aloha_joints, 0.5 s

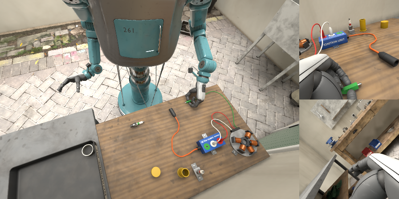R joints -35 4 5 76 54 61 71, 190 -433 744, 99 -17 1, -17 -98 -7, 96, tips 15 -12 123, 21 106 124, 4 106 125. L joints -28 20 10 122 40 -44 20, 331 263 777, 13 -50 -86, -97 -26 0, 3, tips 17 -33 106, 18 -59 108, 7 -43 74. Torso joints 322. Base. Camera 661 -16 1460, -47 8 -88, 8 100 5
[-0.491, 0.345, 0.168, 2.121, 0.691, -0.770, 0.351, 0.03, 0.017, -0.033, 0.106, 0.018, -0.059, 0.108, 0.007, -0.043, 0.074, -0.616, 0.079, 0.086, 1.329, 0.948, 1.062, 1.233, 1.00, 0.015, -0.012, 0.123, 0.021, 0.106, 0.124, 0.004, 0.106, 0.125, 0.322, 0.000, 0.000, 0.000]

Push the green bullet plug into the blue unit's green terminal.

[-0.491, 0.345, 0.167, 2.120, 0.692, -0.769, 0.351, 0.00, 0.020, -0.048, 0.098, 0.022, -0.044, 0.099, 0.007, -0.043, 0.071, -0.616, 0.078, 0.086, 1.329, 0.948, 1.062, 1.233, 1.00, 0.015, -0.012, 0.123, 0.021, 0.106, 0.124, 0.004, 0.106, 0.125, 0.322, 0.000, 0.000, 0.000]
